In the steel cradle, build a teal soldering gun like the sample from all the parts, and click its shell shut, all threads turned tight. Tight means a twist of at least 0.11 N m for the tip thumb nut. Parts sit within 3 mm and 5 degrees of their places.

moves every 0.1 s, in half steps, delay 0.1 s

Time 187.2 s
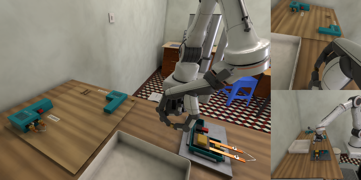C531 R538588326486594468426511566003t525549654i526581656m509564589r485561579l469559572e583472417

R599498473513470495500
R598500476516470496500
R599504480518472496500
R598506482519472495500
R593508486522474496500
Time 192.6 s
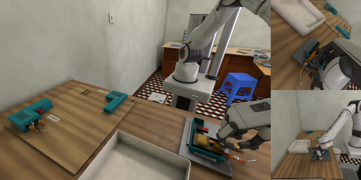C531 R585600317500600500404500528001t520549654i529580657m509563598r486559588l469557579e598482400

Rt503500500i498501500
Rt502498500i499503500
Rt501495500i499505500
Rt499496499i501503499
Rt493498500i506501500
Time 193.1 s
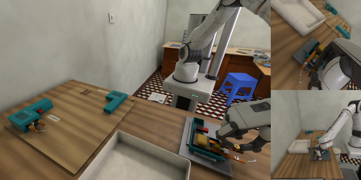C531 R585600317500600500404500528008t526545654i525585656m509563598r486559588l469557579e598482400

Rt488503500i511497500
Rt486506500i512494500
Rt491507500i507494500
Rt498507499i501494499
Rt504508499i496493498
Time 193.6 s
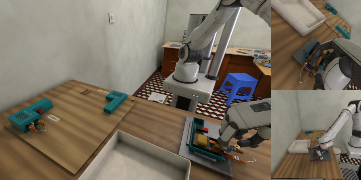C531 R585600317500600500404500528001t510549654i539580656m509563598r486559588l469557579e598482400

Rt506508498i495492497
Rt506504499i496494498
Rt506503499i496496498
Rt507502498i496496497
Rt507502498i495497497
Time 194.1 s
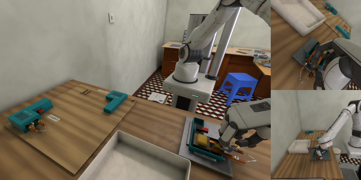C531 R585600317500600500404500528000t513554654i536577657m509563598r486559588l469557579e598482400

Rt509502498i495496497
Rt509503498i494496497
Rt509504498i495495497
Rt508505497i497495497
Rt507506497
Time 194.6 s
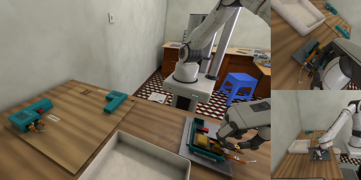C531 R585600317500600500404500528001t522550655i527581657m509563598r486559588l469557579e598482400

Rt503498500i499502500
Rt502495500i499505500
Rt500495500
Rt496497500i504502500
Rt489501500i509499500
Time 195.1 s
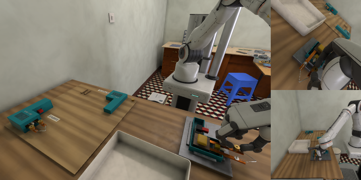C531 R585600317500600500404500528008t526545654i525585657m509563598r486559588l469557579e598482400

Rt486505500i512495500
Rt488506500i510494500
Rt496506499i504494499
Rt502507499i498493498
Rt506508498i495492497
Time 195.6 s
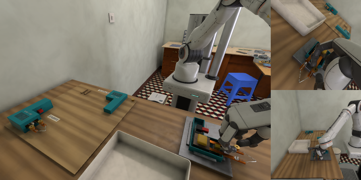C531 R585600317500600500404500528000t510550654i540580657m509563598r486559588l469557579e598482400

Rt506505499i495493497
Rt506503499i496495498
Rt506503499i496496498
Rt507503498i495496497
Rt508503498i495497497
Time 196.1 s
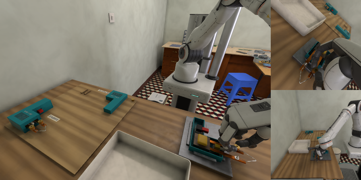C531 R585600317500600500404500528000t514553654i536577657m509563598r486559588l469557579e598482400

Rt508503498i494496497
Rt509504498i495496497
Rt508505497i496495497
Rt507506497
Rt503499499i498500499
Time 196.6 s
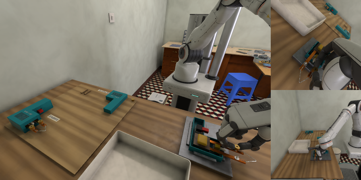C531 R585600317500600500404500528002t524549655i527581657m509563598r486559588l469557579e598482400

Rt502496500i499503500
Rt501495500i499505500
Rt498496500i502504500
Rt492499500i507501500
Rt487504500i512496500
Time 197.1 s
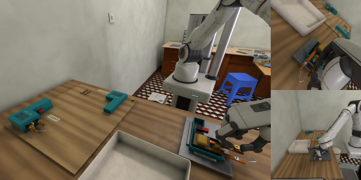C531 R585600317500600500404500528009t526544654i526586657m509563598r486559588l469557579e598482400

Rt486507500i511494500
Rt492507499i506494499
Rt500507499i500493498
Rt505507499i496492498
Rt506507499i494492498
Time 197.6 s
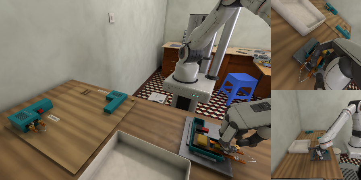C531 R585600317500600500404500528000t510552654i539579656m509563598r486559588l469557579e598482400

Rt505504499i495495498
Rt506503499i496496497
Rt507502498i496496497
Rt508502498i496497497
Rt509503498i495496497
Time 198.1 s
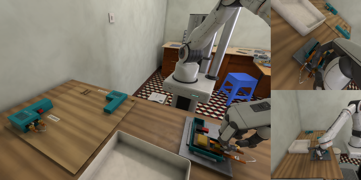C531 R585600317500600500404500528000t515552654i534578657m509563598r486559588l469557579e598482400

Rt509503498i495496497
Rt509504497i495495496
Rt508505497i497495497
hold
Rt502497500i499502500
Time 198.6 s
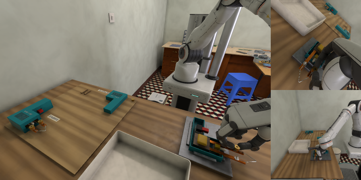C531 R585600318500600500404500528001t524550654i526580656m509563598r486559588l469557579e598482400

Rt502494500i499505500
Rt500494500
Rt495497500i505502500
Rt488502500i510498500
Rt486506500i513495500
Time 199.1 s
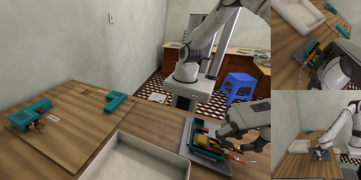C531 R585600317500600500404500528009t524544654i527585657m509563598r486559588l469557579e598482400

Rt490507500i509494500
Rt497507500i503494499
Rt503507499i497493498
Rt506508498i494492497
Rt506504499
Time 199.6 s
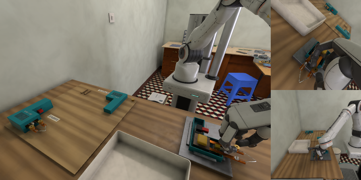C531 R585600317500600500404500528000t512553654i539578656m509563598r486559588l469557579e598482400

Ri496495498
Rt506502498i496496497
Rt507502498i495496497
Rt508502498i494496497
Rt509503498i495496497
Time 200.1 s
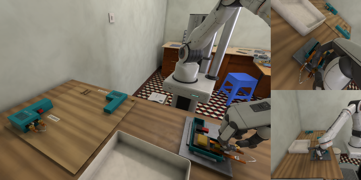C531 R584600317500600500404500528000t515552654i534579657m509563598r486559588l469557579e598482400

Rt509504498i495495497
Rt508505497
Rt506506497
Rt503499499i499501499
Rt502496499i499504499
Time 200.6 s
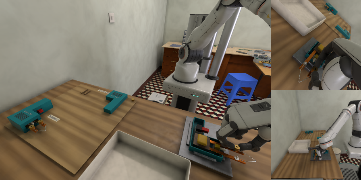C531 R585600317500600500404500528002t525549655i526581657m509563598r486559588l469557579e598482400

Rt501495500i499505500
Rt496497500i502503500
Rt490500500i508500500
Rt486504500i512496500
Rt488506500i511494500
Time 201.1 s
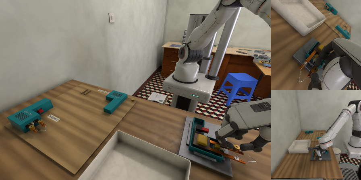C531 R585600317500600500404500528009t522545654i529586657m509563598r486559588l469557579e598482400

Rt494507500i505494499
Rt501507499i499493498
Rt505508499i495492498
Rt507505499i495493498
Ri496495498
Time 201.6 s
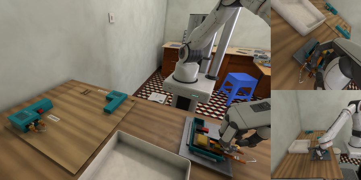C531 R585600317500600500404500528000t512554654i538577656m509563598r486559588l469557579e598482400

Rt506503498i496496497
Rt506503498i495496497
Rt508502498i495497497
Rt509503498i495496497
Rt509504498i495496497
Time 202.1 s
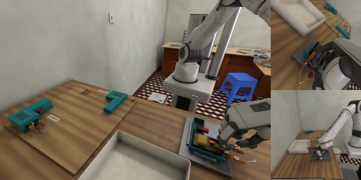C531 R585600317500600500404500528000t517551654i532579657m509563598r486559588l469557579e598482400

Rt508504498i495495497
Rt507505497
Rt504499500i499501500
Rt503496500i500503500
R498498501t502494500i500505500
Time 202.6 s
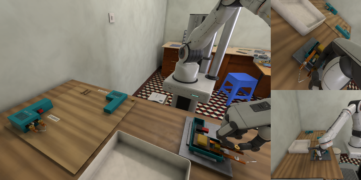C531 R585600318500600500404500528003t525549655i526582657m509563598r486559588l469557579e598482400

Rt499496499
Rt493499500i506501500
Rt487503500i511497500
Rt486506500i512494499
Rt491506499i507494499
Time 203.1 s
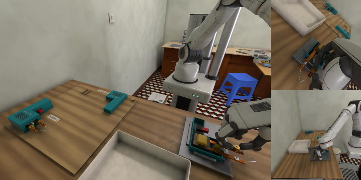C531 R585600317500600500404500528006t516546654i535584657m509563598r486559588l469557579e598482400

Rt498507499i501494499
Rt504508499i496493498
Rt506508499i495492498
Rt506504499i496494498
hold
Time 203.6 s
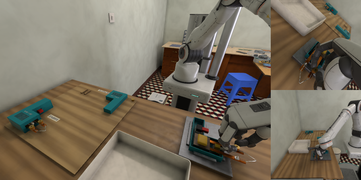C531 R584600317500600500404500528000t513555654i537577656m509563598r486559588l469557579e598482400

Rt506502499i495496497
Rt508502499i495497497
Rt509502498i495497497
Rt509502498i495496497
Rt509503497i495495497
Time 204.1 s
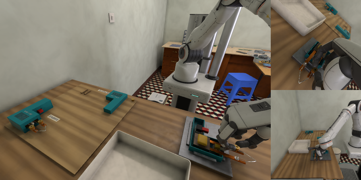C531 R584600318500600500404500528000t517552654i533579657m509563598r486559588l469557579e598482400

Rt508504497i496495497
Rt507505498
Rt504497500i499503500
Rt502494500i499506500
hold
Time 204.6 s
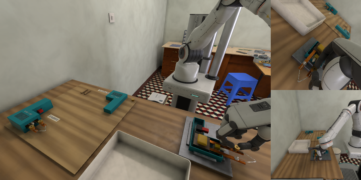C531 R585600318500600500404500528002t525549654i526580656m509563598r486559588l469557579e598482400

Rt495497500i503503500
Rt489501500i509499500
Rt486505500i513495500
Rt489506500i510494500
Rt496507500i504494500
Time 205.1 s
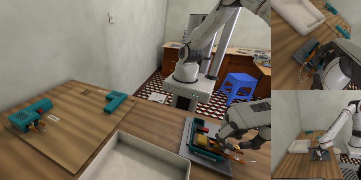C531 R585600317500600500404500528006t515546654i535584656m509563598r486559588l469557579e598482400

Rt503507499i498493498
Rt506508498i495492497
Rt506505499
Rt505503499i496495498
Rt506503499i496496498
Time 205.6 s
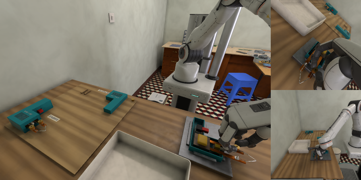C531 R584600317500600500404500528000t513554654i537577656m509563598r486559588l469557579e598482400

Rt507502498i495496497
Rt508502498i495496497
Rt508503498i494496497
Rt509504498i495496497
Rt508505498i495495497
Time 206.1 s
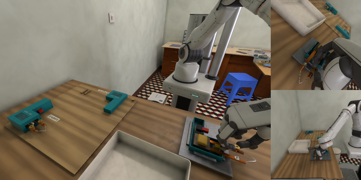C531 R584600317500600500404500528000t518551654i531580657m509563598r486559588l469557579e598482400

Rt508505497
Rt503499499i498501499
Rt502496500i500504500
Rt501495500i500505500
Rt498496500i502503500
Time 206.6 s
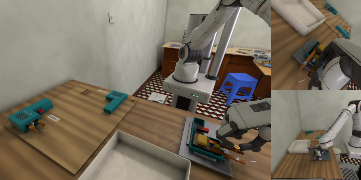C531 R585600317500600500404500527006t526546654i526583656m509563598r486559588l469557579e598482400

Rt492499500i507501500
Rt486504500i511497500
Rt486507500i511494500
Rt492507499i506494499
Rt500507499i500493499
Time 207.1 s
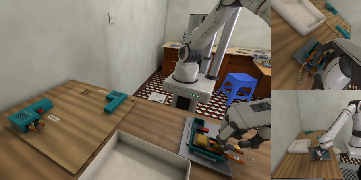C531 R585600317500600500404500528004t512548654i537582657m509563598r486559588l469557579e598482400

Rt506508499i496492498
Rt507507499i495492498
Rt506503499i496495498
Ri496496497
Rt506502498i495496497
